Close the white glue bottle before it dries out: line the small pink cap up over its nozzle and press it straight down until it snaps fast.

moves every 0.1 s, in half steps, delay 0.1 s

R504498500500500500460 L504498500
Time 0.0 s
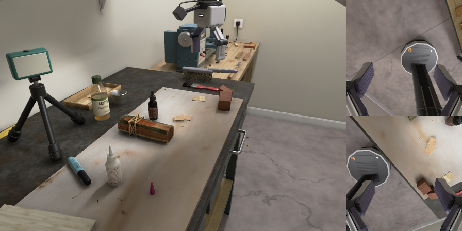C528 R523546432500600500447500585096e572468489 L590526255500600500447500585096e648431290

R499502490500500500460
R490510477498500502460
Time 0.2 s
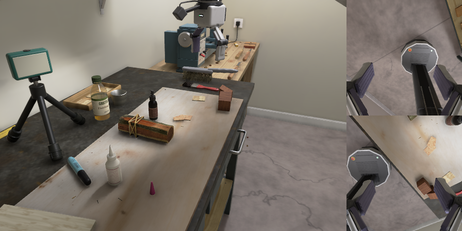C528 R523547431500600500447500585080e572466488 L590526255500600500447500585096e648431290

R477520453498500504460
R465530430
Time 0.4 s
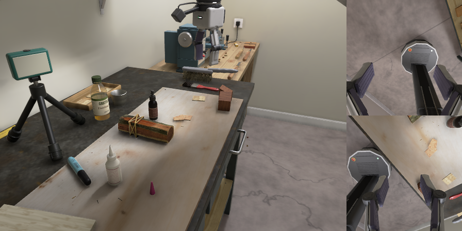C528 R522548429500600500447500585049e571464485 L590526255500600500447500585096e648431290

R458538417498500506500
R454542411496500506500
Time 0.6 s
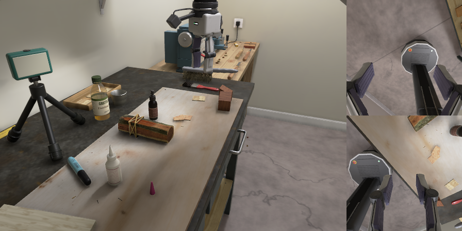C528 R518551422499600500447500585041e567456473 L590526255500600500447500585096e648431290

R454544411494500506500
R454544413494500506500
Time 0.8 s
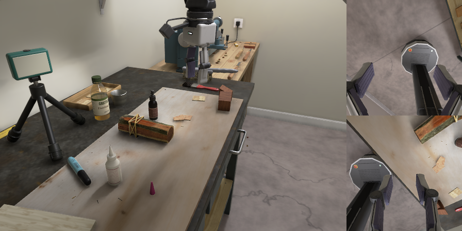C528 R512557411497600499447499585041e559450451 L589526254500600500447500585096e648431290

R454546413493500509500
R454546413
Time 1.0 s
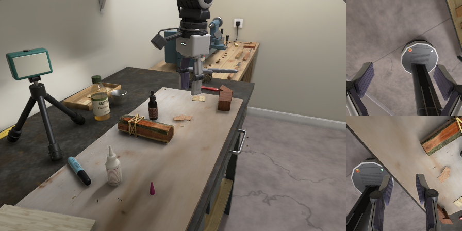C528 R507562403495600498447499585041e555451437 L590526255500600500447500585096e648431291

R456548415494500506500 L504500500
R456550415494500506500
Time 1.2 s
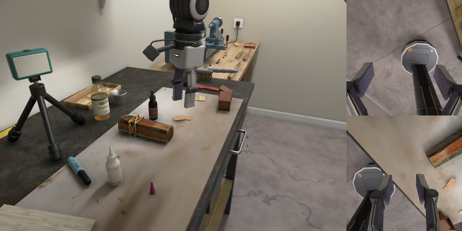C528 R504565396494600497447500585041e553452431 L590526255500600500447500585096e648431291

R456554415495500508500
R456554417495500508500
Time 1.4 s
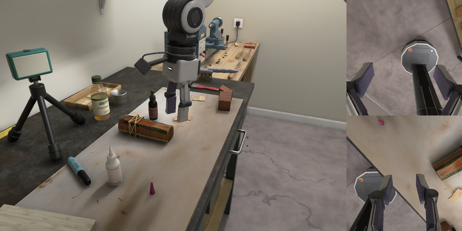C528 R499570388492600496447500585041e550456420 L590526255500600500447500585096e648431291

R459558419494500506500
R459562421494500506500
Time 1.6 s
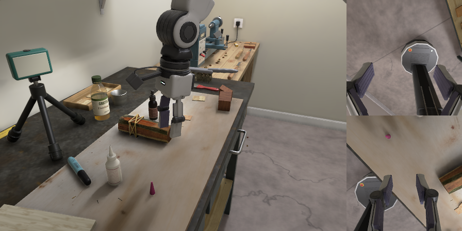C528 R495576380490599495447499585041e548462410 L590526255500600500447500585096e648431291

R463564428494500506500
R470560438494500506500
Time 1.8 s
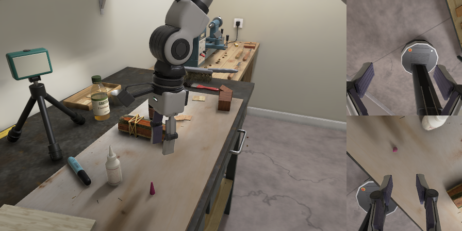C528 R490584371489599493447499585041e546473399 L590526255500600500447500585096e648431291

R477550455494500506500
R486538469
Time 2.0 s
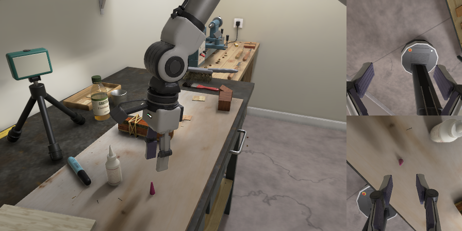C528 R488588366487599493447500585041e545476396 L590526254500600500447500585096e648431291

R493522484496500504500
hold
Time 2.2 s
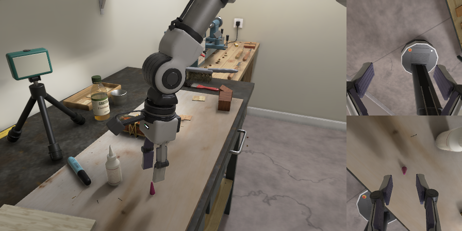C528 R486592364486599492447500585041e544481393 L590526254500600500447500585096e648431291

R500500500
hold
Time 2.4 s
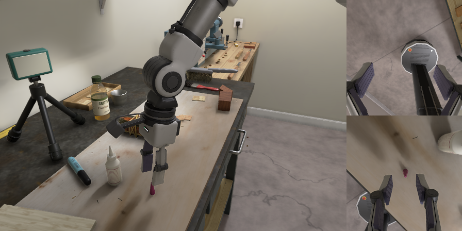C528 R486593363485599491447500585041e544482393 L590526255500600500447500585096e648431291

hold
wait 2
R504496502
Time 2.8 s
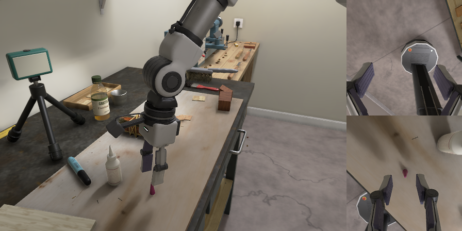C528 R486593363485598491447500585041e544482393 L590526255500600500447500585096e648431291

R506496502
hold
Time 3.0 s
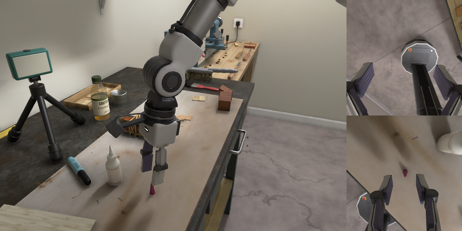C528 R486593363485598491447500585041e544482393 L590526255500600500447500585096e648431291

hold
hold
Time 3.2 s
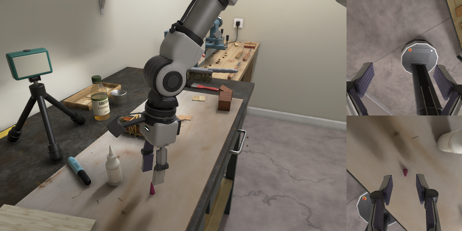C528 R486593363485598491447500585041e544482393 L590526255500600500447500585096e648431291

R500510502
R500524504
R500542504
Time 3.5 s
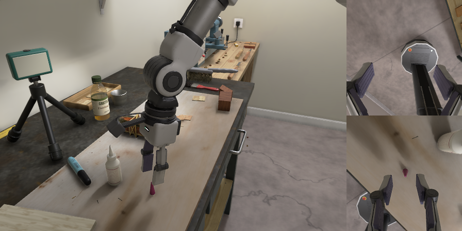C528 R486593363485598491447500585041e544482393 L590526255500600500447500585096e648431291

R500548502
R502540500
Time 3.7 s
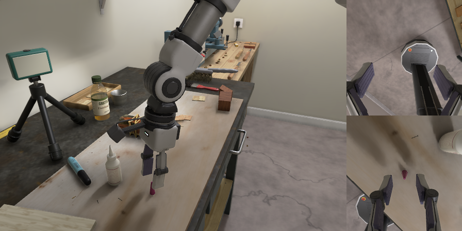C528 R486598364486599491447500585041e543488392 L590526255500600500447500585096e648431291

R502524500
R504510500
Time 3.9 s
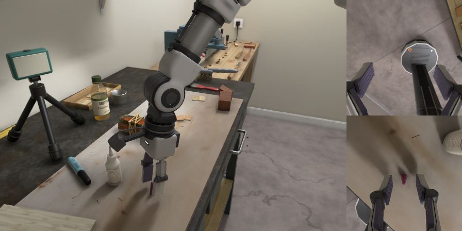C528 R486602364486599491447500585041e543490392 L590526255500600500447500585096e648431291

hold
hold
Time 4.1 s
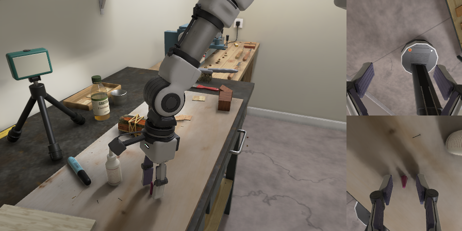C528 R486603364485598491447500585041e543491391 L590526255500600500447500585096e648431291

hold
R502498502500500500460
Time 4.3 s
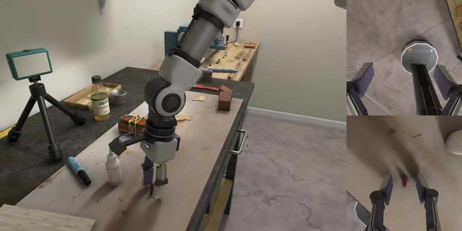C528 R486603364485598491447500585041e543491391 L590526255500600500447500585096e648431291

hold
hold
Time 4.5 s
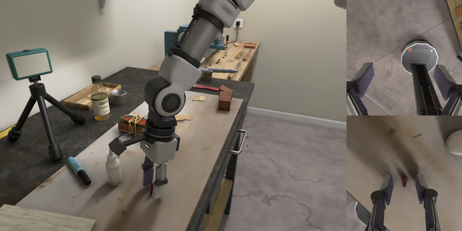C528 R486603364485598491447500585031e543491391 L590526255500600500447500585096e648431291

hold
hold
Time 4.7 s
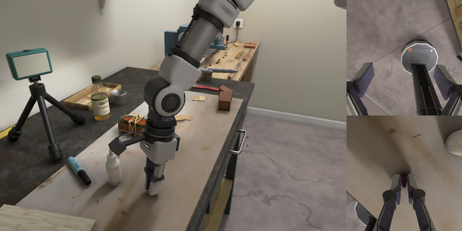C528 R486603364485598491447500585010e543491391 L590526255500600500447500585096e648431291

hold
R502496500
R502482500
R502462502
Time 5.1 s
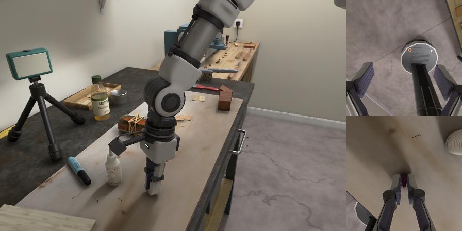C528 R486603364485598491447500585010e543490392 L590526255500600500447500585096e648431291

R496434504
R491414509
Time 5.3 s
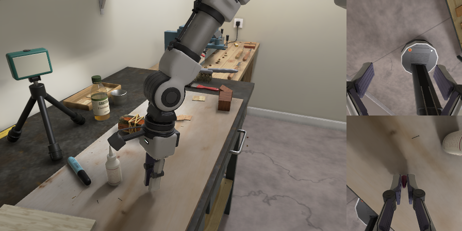C528 R485597364485598490447500585010e543486393 L590526255500600500447500585096e648431291

R477400514
R465398520
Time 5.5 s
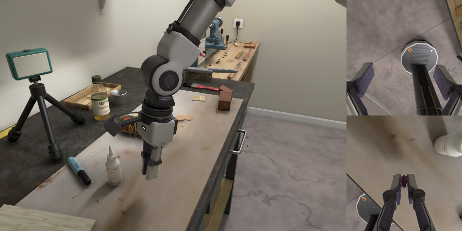C528 R484590365485598490447500585010e544483394 L590526255500600500447500585096e648431291

R446408528
R434424532
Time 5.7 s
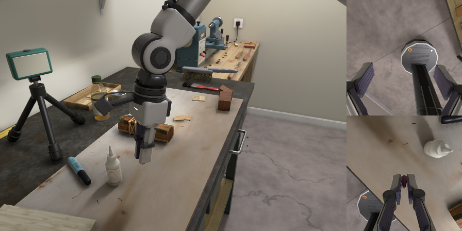C528 R479578367485598490447501585010e544476398 L590526255500600500447500585096e648431291

R428448537
R432470535
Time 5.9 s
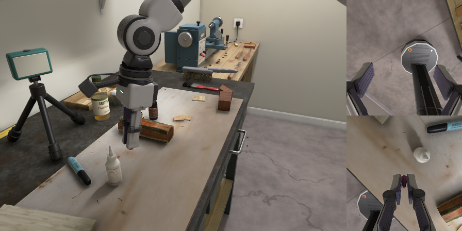C528 R473573370486599490447501585010e544477400 L590526255500600500447500585096e648431291

R448490528
R465498518
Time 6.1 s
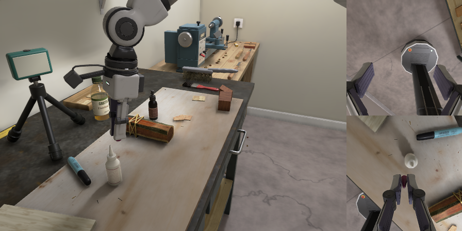C528 R466571373486599490447501585010e542481402 L590526255500600500447500585096e648431291

R485500509
hold
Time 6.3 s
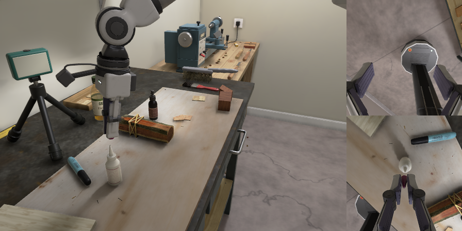C528 R463572375486599491447501585010e540485402 L589526255500600500447500585096e648431291

hold
hold
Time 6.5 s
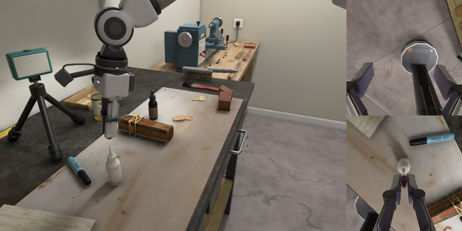C528 R462572375485598491447500585010e540486403 L590526255500600500447500585096e648431291

hold
hold
hold
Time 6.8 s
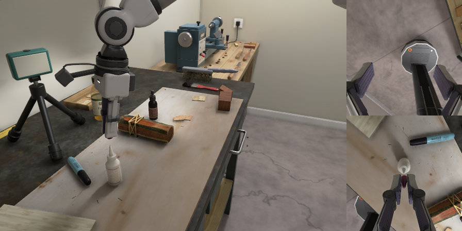C528 R462572375485598491447500585010e540486403 L590526255500600500447500585096e648431291

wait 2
R504506498
R502516494
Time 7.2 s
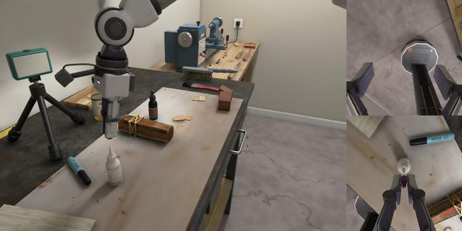C528 R462572375485598491447500585010e540487402 L590526255500600500447500585096e648431291

R502524494
R502528498
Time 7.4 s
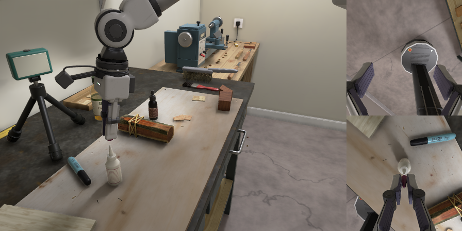C528 R462573374486599491447500585010e540488402 L590526255500600500447500585096e648431291

R502528502
R504528502
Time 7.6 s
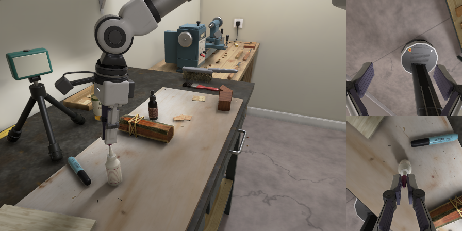C528 R462576374486599491447500585010e540490401 L590526255500600500447500585096e648431291

R504524500500500502500
R506524500
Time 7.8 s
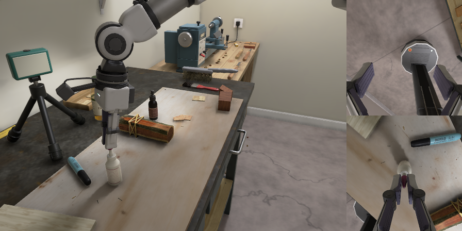C528 R462579374486599491447500585010e539493401 L590526255500600500447500585096e648431291

R504520500
R504518502
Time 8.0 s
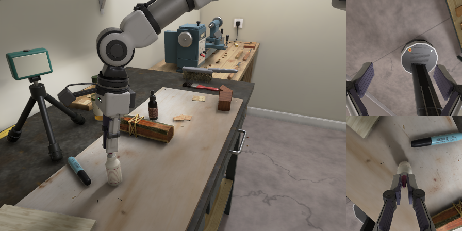C528 R462582374485598491447500585010e539495401 L590526255500600500447500585096e648431291

R504520502
R506528502
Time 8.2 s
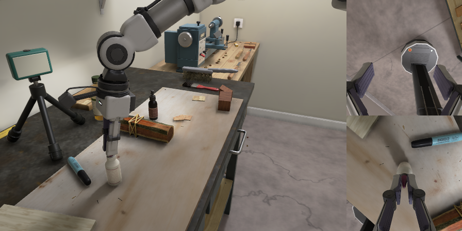C528 R462583374484598491447500585010e539496401 L590526255500600500447500585096e648431291

R506536502
R504544502
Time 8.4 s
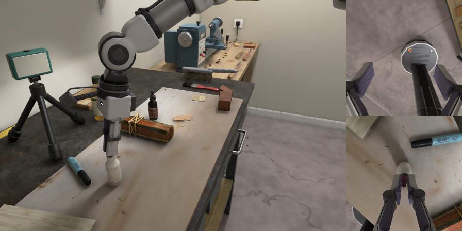C528 R462583374484598490447499585010e539497400 L591526255500600500447500585096e648431291

R504546502
R504544502
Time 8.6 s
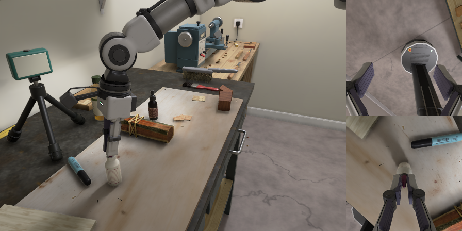C528 R462583374483598490447499585010e539498400 L591526255500600500447500585096e648431290

R504532502
R504518502
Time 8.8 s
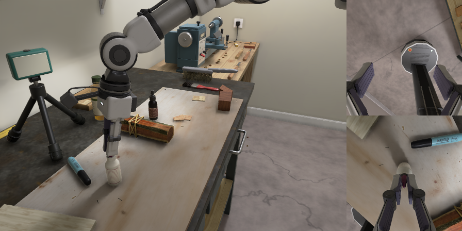C528 R462583374483598490447499585010e539498400 L591526254500600500447500585096e647431290

R504506502
R506494502
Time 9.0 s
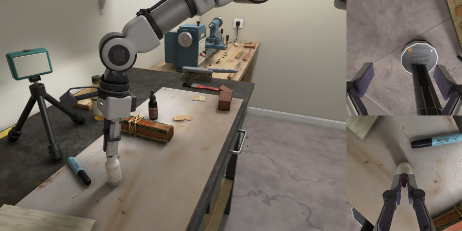C528 R462583374484598491447500585010e539497400 L590526254500600500447500585096e647432290

R506490502
R506488502
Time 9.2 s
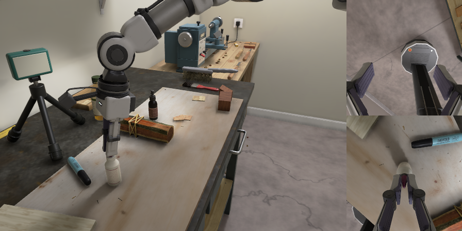C528 R462583374485598491447500585010e539495400 L589526254500600500447500585096e648431290

hold
hold
